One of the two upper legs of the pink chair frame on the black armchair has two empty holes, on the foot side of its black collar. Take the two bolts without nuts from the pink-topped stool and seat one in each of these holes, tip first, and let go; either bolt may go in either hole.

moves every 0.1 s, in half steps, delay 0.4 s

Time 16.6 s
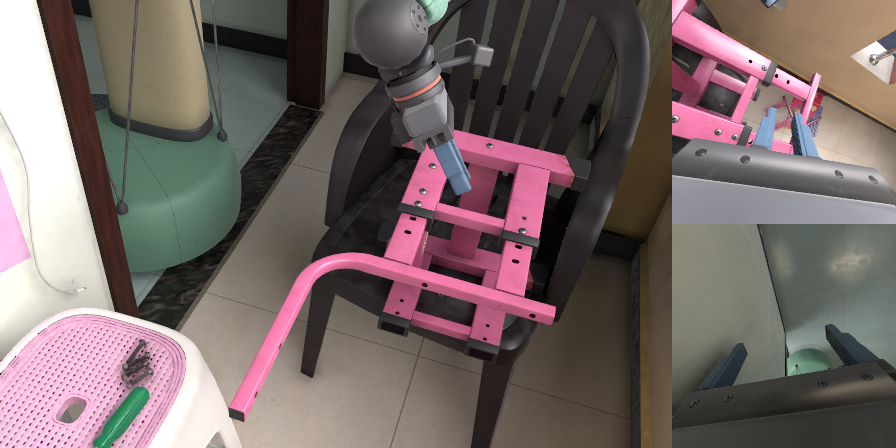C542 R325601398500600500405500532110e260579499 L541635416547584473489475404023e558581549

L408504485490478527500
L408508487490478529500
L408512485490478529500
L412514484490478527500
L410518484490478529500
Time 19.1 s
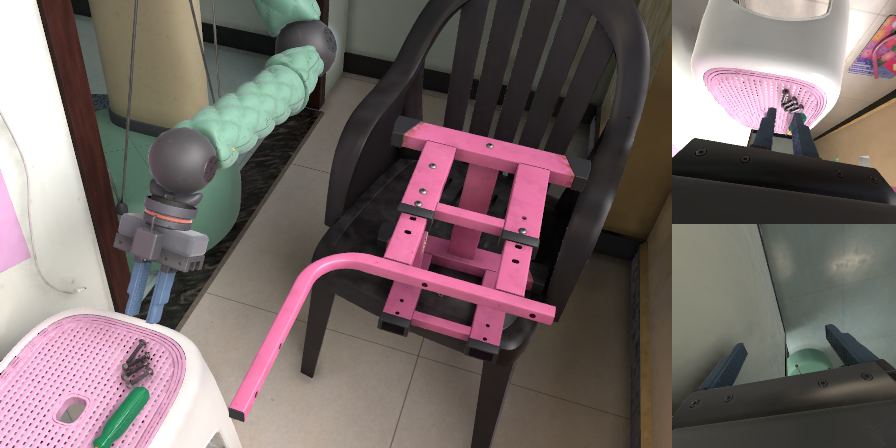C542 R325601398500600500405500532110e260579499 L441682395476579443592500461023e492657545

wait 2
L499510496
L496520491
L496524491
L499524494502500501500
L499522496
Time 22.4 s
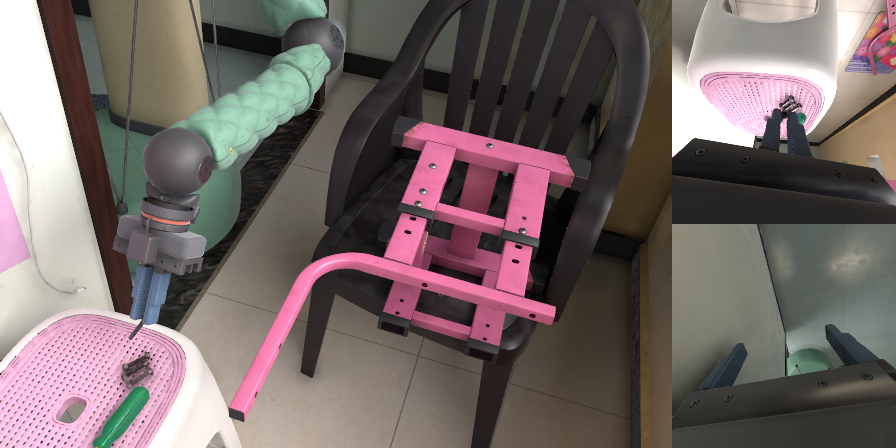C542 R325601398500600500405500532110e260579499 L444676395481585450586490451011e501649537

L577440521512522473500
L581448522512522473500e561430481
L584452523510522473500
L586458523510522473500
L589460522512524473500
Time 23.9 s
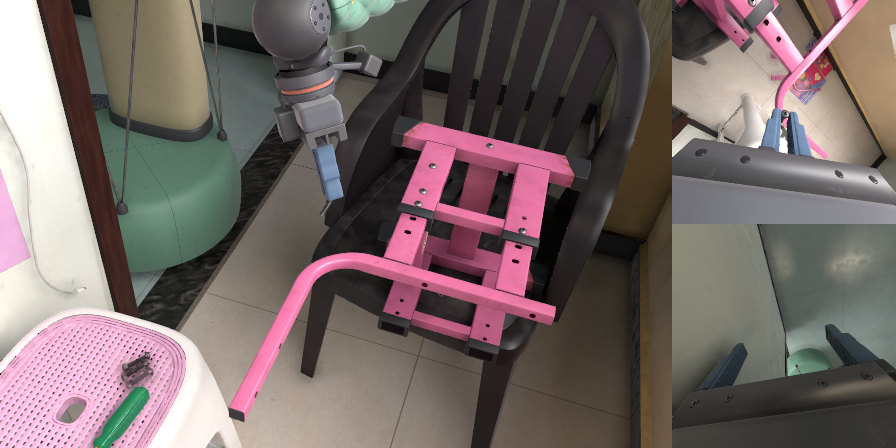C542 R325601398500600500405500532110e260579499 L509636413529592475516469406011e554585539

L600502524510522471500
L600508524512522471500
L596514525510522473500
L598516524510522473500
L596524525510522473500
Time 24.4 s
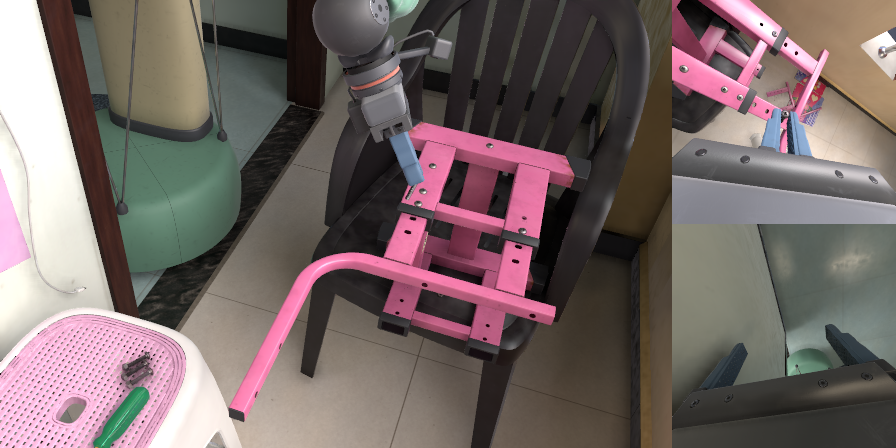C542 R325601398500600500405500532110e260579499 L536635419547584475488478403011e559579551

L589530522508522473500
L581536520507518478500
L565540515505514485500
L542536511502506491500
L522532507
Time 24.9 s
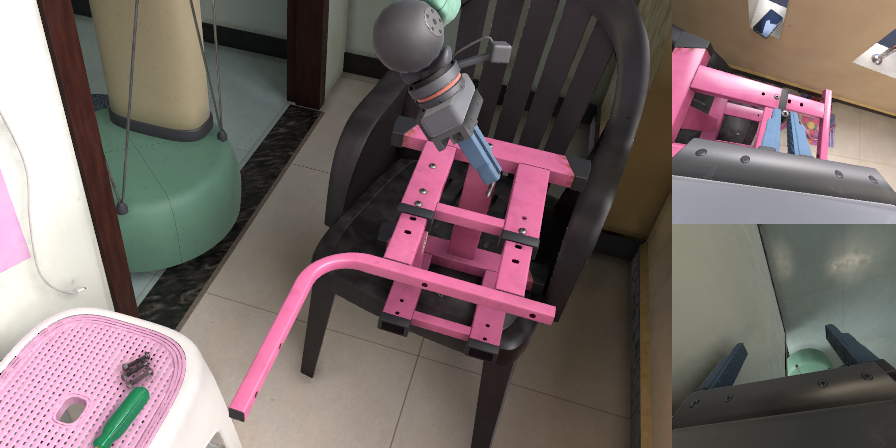C542 R325601398500600500405500532110e260579499 L562639425562573471464494407011e561578562

L509520504
hold
hold
hold
L502502500
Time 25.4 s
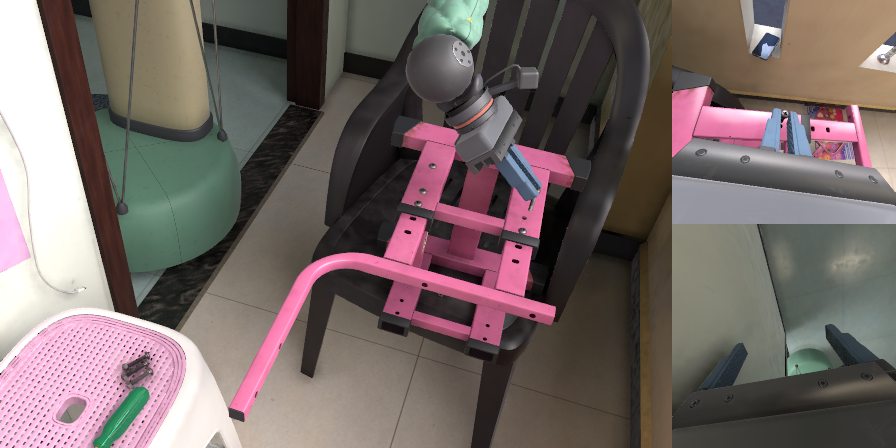C542 R325601398500600500405500532110e260579499 L575648428567567468457501410011e561578565

hold
L496504501
L492506500500500502500
L494508499
L498510499
L500510500e503486485
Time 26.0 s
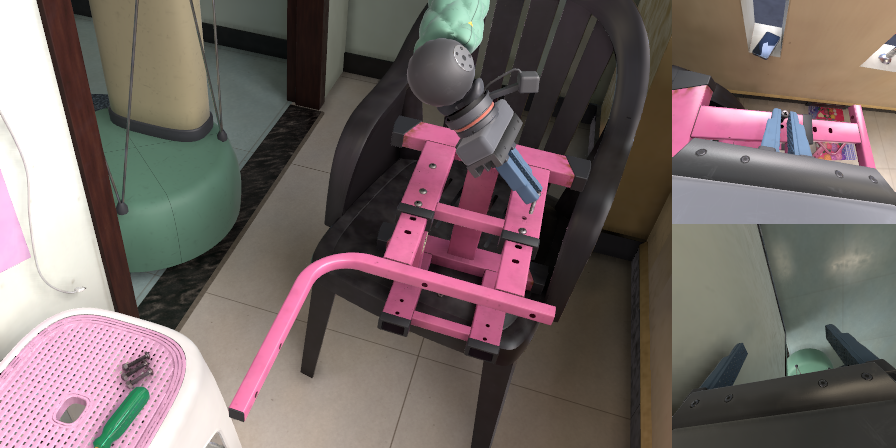C542 R325601398500600500405500532110e260579499 L575649428567567468457501410011e561578565

L500510502e503486485
L500510502e499498488
L502510500
hold
L502504501
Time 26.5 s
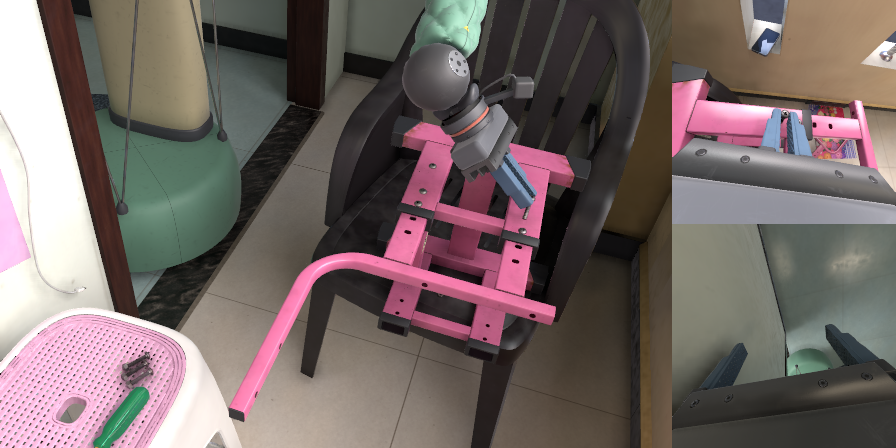C542 R325601398500600500405500532110e260579499 L573651428567568469457501410011e561577563

hold
hold
L502508501502500500500
L502514501
L500516500
L500516500
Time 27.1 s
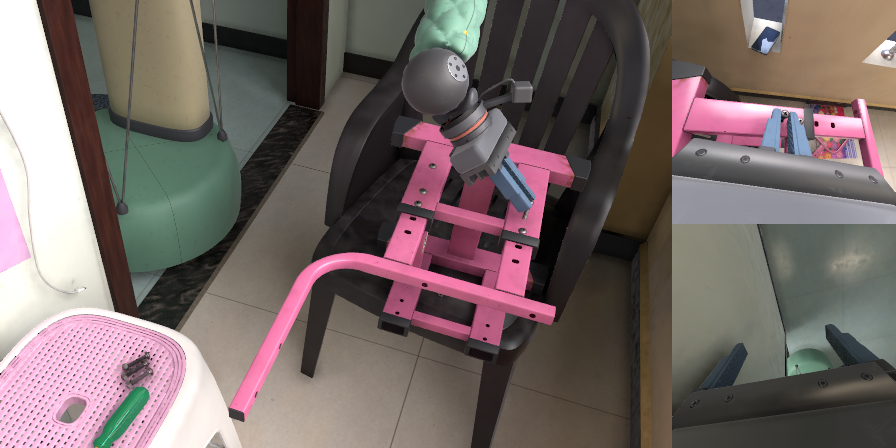C542 R325601398500600500405500532110e260579499 L573652428567568469457501410011e561577563

L502514501
L502510501500500500510
L500504502500500500509
hold
hold
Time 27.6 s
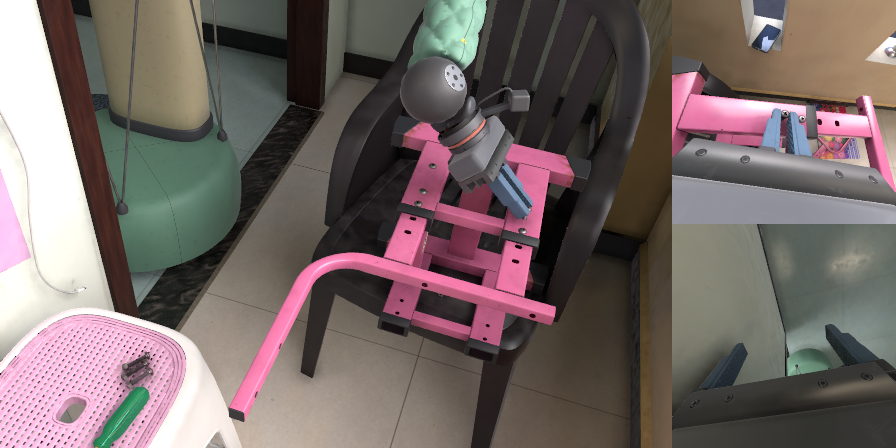C542 R325601398500600500405500532110e260579499 L573656428567568469457502410011e561577562

hold
hold
hold
hold
L502504501
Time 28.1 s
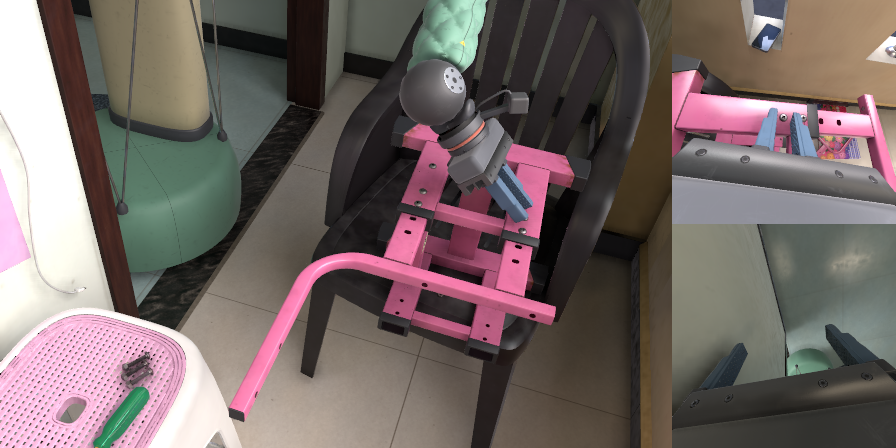C542 R325601398500600500405500532110e260579499 L573656428567568469457502410020e561577562

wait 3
L500484502500500500504
L497462503500500500526
L487440507
L478426511500500500527e500510525
L467420518e498516527
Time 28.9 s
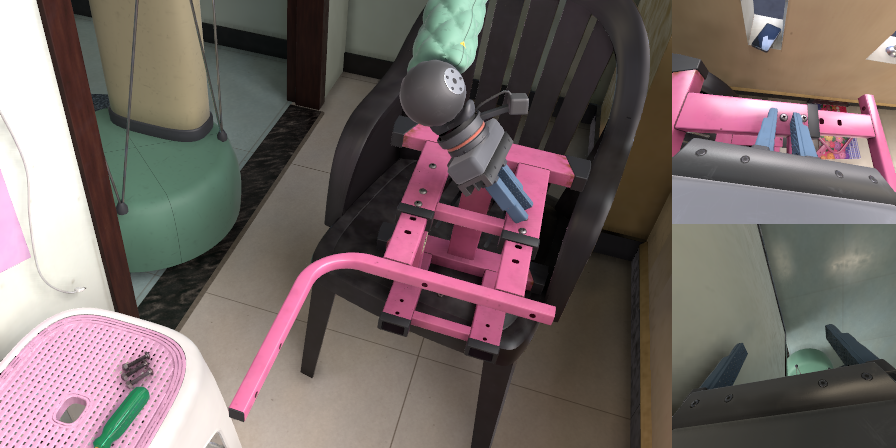C542 R325601397500600500405500532110e260579499 L573655428567568469457502410022e561577562

L462422521e499510521
L467438518e495518514
L475458514e488536509
L487480507e492524502
hold
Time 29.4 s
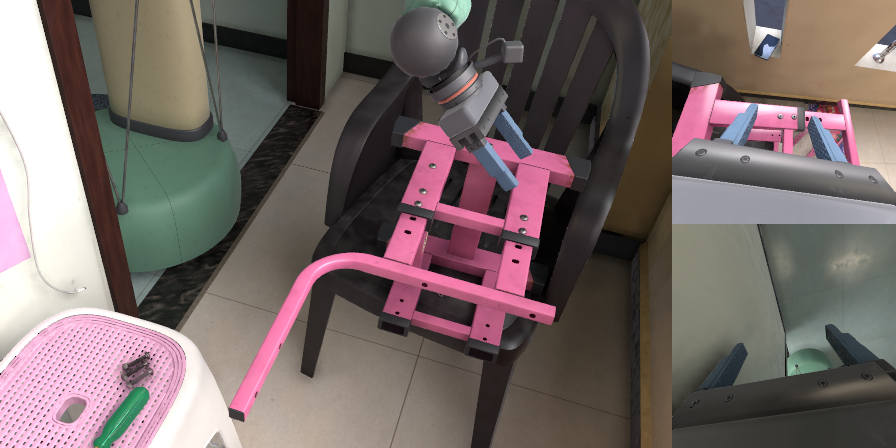C542 R325601398500600500405500532110e260579499 L566635432567568469456502410071e561580570

hold
L502502501
hold
hold
hold
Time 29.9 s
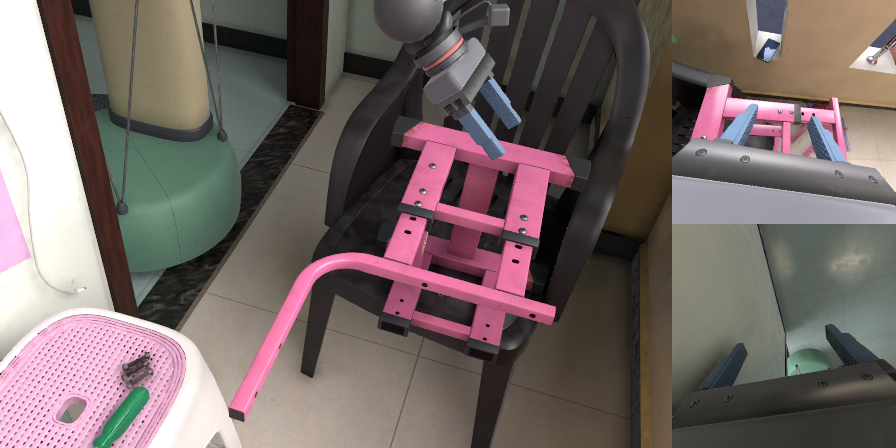C542 R325601398500600500405500532110e260579499 L562629433567568469456502410071e559585572

hold
hold
hold
hold
hold
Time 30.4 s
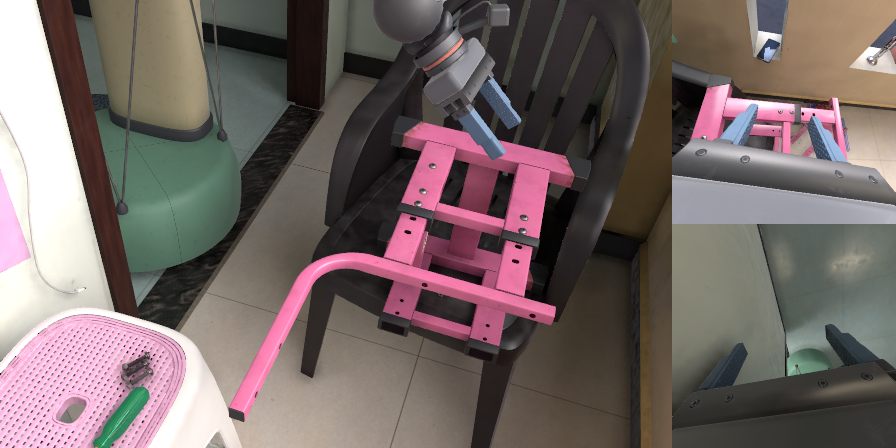C542 R325601398500600500405500532110e260579499 L562629434567568469457502410071e559585572

hold
hold
hold
hold
hold
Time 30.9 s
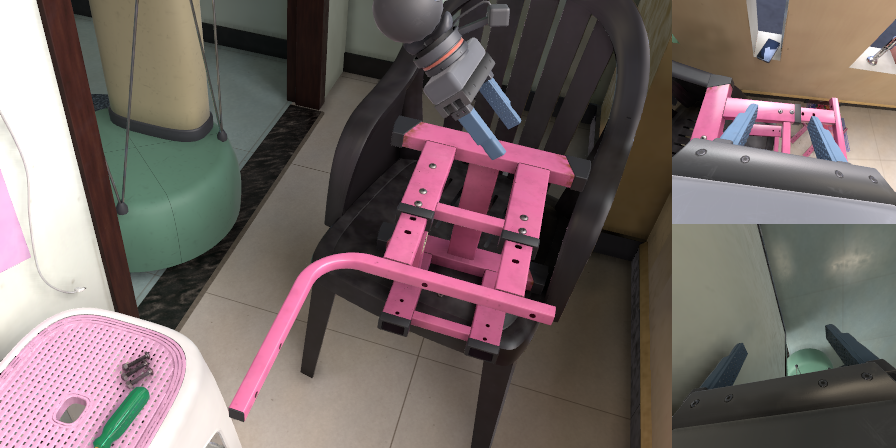C542 R325601398500600500405500532110e260579499 L562629434567568469457502410071e559585572

done
